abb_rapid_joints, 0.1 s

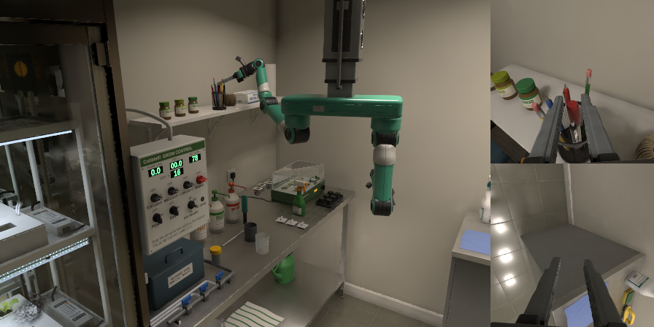R joints -8 -22 139 158 91 -60, 250 -256 1075, 45 -32 -84, 76 -36 54, 33. L joints 47 104 56 122 103 18, 194 700 1716, -33 86 -38, 94 35 -1, 25. Torso joints 501. Base. Camera -1730 -238 1869, 89 37 -28, 37 -93 -3
T_ROB_R: MoveAbsJ [-8.3,-21.9,138.5,157.9,91.3,-60.3], vmax, fine, tool0;
T_ROB_R: g_MoveTo 33.0;
T_ROB_L: MoveAbsJ [46.7,103.6,55.9,121.6,102.6,17.9], vmax, fine, tool0;
T_ROB_L: g_MoveTo 24.6;
Set_torso [500.8];
Set_base [0.0,0.0,0.0];

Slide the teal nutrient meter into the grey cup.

T_ROB_L: MoveAbsJ [45.3,105.1,55.0,120.2,103.3,17.7], vmax, fine, tool0;
